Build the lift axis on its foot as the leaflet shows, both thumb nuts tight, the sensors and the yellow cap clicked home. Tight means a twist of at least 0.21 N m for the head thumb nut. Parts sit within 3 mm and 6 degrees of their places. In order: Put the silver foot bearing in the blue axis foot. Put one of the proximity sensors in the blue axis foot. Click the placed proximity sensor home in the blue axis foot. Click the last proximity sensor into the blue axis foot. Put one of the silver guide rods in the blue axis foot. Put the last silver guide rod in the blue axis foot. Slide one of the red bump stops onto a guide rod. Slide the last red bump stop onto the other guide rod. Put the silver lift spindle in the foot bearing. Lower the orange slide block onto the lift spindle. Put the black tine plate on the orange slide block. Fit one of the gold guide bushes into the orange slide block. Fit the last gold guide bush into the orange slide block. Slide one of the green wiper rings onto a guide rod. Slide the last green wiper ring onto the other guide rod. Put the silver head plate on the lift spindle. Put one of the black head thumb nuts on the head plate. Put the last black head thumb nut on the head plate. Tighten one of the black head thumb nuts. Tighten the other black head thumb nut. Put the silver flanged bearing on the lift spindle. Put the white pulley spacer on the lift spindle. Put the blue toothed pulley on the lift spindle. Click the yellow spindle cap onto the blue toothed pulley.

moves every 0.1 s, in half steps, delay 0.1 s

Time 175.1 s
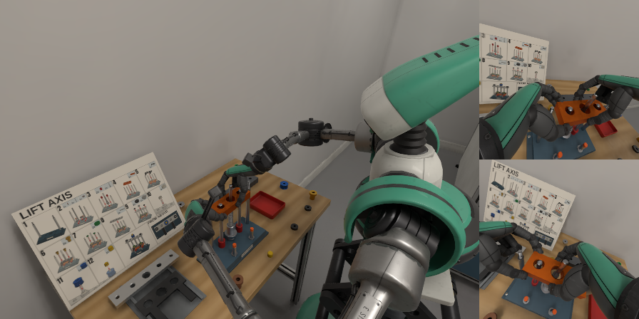C530 R495632414480594474423502563045t515516624i524576625m506577625r490543556l478542551e569606481 L485634402552558563577500436045t515484625i524424626m506424625r490459557l479460552e528611287

Rt500499500i500502500m500502500 Lt501479496r500499499l500499499
Rt500497500i500504500m500504500r500499501l500499501 Lt501474494i499514497m500513496r500499499
Rt500492500i500509500m500509500r500499502 Lt502472494i499515497m499514496
Rt501491500i500510500m500510500r500500505l501498505 Lt502471493r499499499l500499500
Rm500507500r500499504l501499504 Lt503471493
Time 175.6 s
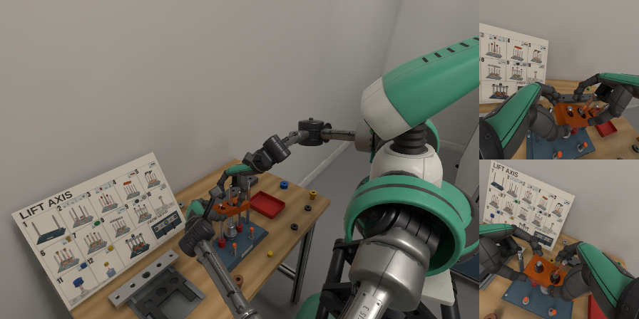C530 R495631414480594474423501564055t514512624i524582626m506582625r490542557l478541552e568606481 L485634402552559562577500436045t514484624i524425626m506425625r490458556l478459551e528611287

Ri500502500r500499507 Lt503472493m500514496
Rt500499500l501499503
Rr500499504
R502496499r500500502l500499502 L499498498
R502482499r500500501l500500502 L499514498t503473494i498514497
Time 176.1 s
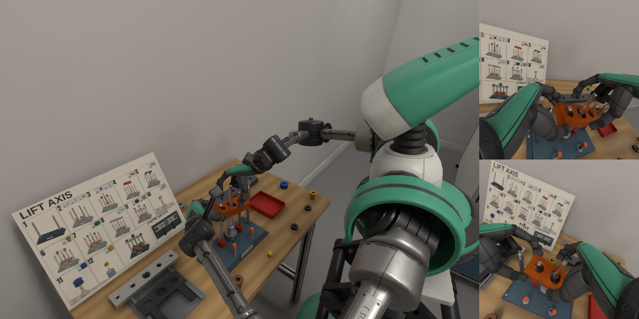C530 R495631414480594474423501564068t515505624i524588626m506589625r490540565l479539557e568606481 L485634402552559562577500436044t515484624i524425626m506425625r489457556l478458551e528611287

R500464500 L500534500
R499442498 L501550502501498497500t503474494m499513496
R501428497 L500556500t503475495i499513497
R502430499e491462493 L500550500m500512497
R502446504 L500540500
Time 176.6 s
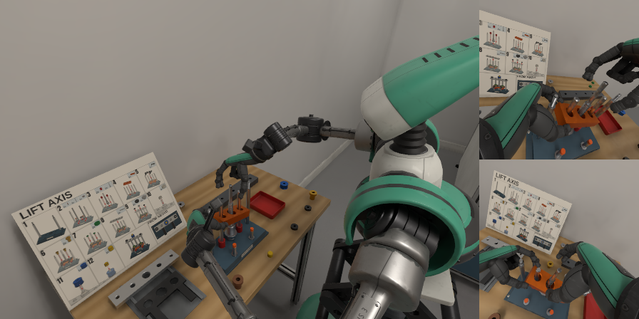C530 R495620414480594474423501564068t515505624i524588626m506589625r490540566l479539559e567601480 L486644402552558563577500437045t515485624i524425626m506425625r489457556l478458551e529615288

R505472522504494498500 L500530500
R508498544507488497500 L502524499t503473494
R511512578513482495500 L500518500
R516518600516476491500 L500516500i498514497m499513496
R519526611518472490500 L498512496t502472494
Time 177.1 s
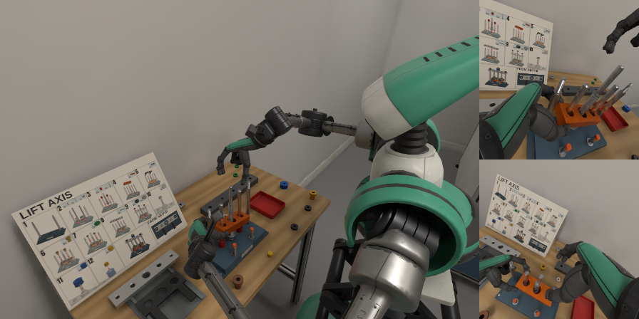C530 R497614423484596478418500557068t515505624i524588626m506589625r490540566l479539559e571598486 L486653403552558563577500437045t515485624i524425625m507425625r489457556l478458551e530619289

R520534613520470491500e577506565 L498510494t502471493i498515497m499514496
R519542611520470491500e578504556 L498508496
R516544604518472492500e573508545 L500508500
R514542590514476492500e562508533 L502510499
R513536573513480495500 L502512499
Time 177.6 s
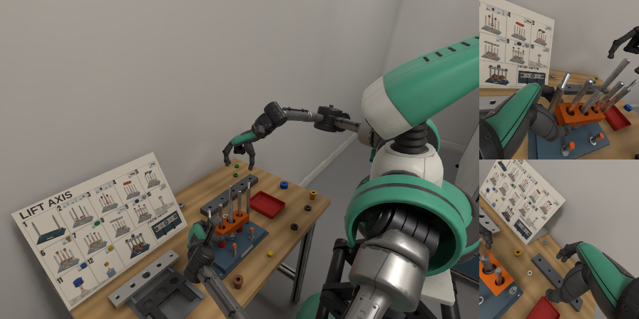C530 R502624453496600492406499533068t515505624i524588626m506589625r490540566l479539559e591600502 L485655402552557563577500437044t516485624i523425625m506426626r489457556l478458551e530620290

R510526550511486495500 L502508499t501472494
R507516532507490497500
R503506516
Lt501473494i499514497m500513496
hold
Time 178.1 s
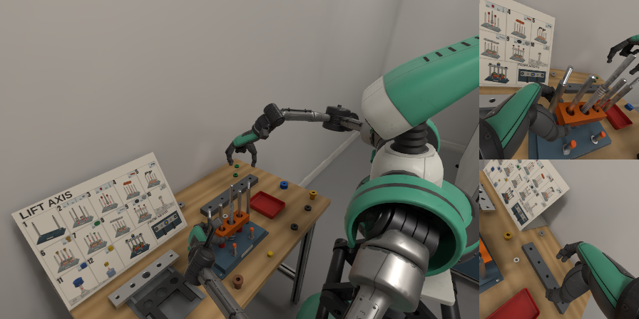C530 R504630466500600500402500521068t515505624i524588626m506589625r490540566l479539559e599601505 L485657402552557563578500437045t516485624i523425625m506426626r489457556l478458551e530621290

R502500499 Lt501474494
hold
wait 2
L500508500
L501518502
L503524501
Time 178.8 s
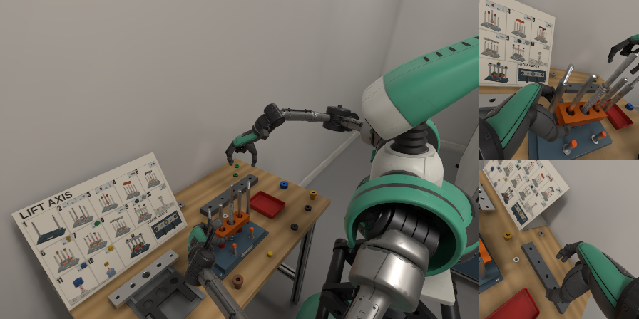C530 R504630466500600500402500521068t515505624i524588626m506589625r490540566l479539559e599601505 L485658402552558563577500437045t516485624i524425625m506426626r489457556l478458551e530621290

L502526499e500506504
L500522500
L500516500
L503510501
hold
